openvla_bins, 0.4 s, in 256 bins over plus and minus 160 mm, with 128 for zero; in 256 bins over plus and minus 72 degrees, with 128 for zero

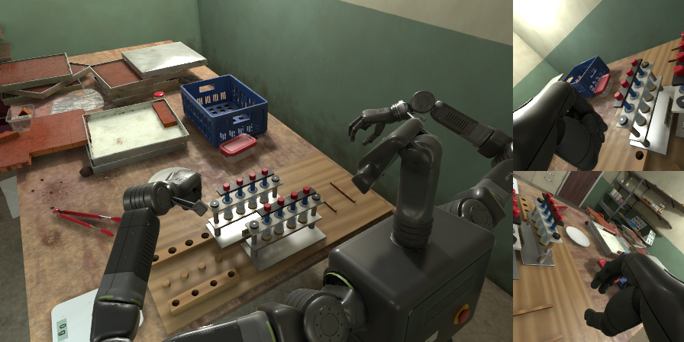R 353 -108 1128, -34 70 63, -92 -37 -9, 30, tips 15 24 124, 23 69 125, 7 69 125, -10 40 66, -21 39 60. L -156 75 867, 10 52 85, -27 84 -48, 0, tips 21 -44 80, 17 -48 125, 6 -44 75, -10 -41 66, -22 -39 59. Base. Camera 886, 1 -78 -62

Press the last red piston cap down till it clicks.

128 128 128 128 128 128 79 128 128 128 128 128 128 128 128 128 128 128 128 128 128 128 107 141 127 128 128 128 0 128 128 128 128 128 128 128 128 128 128 128 128 128 128 128 128 128 128
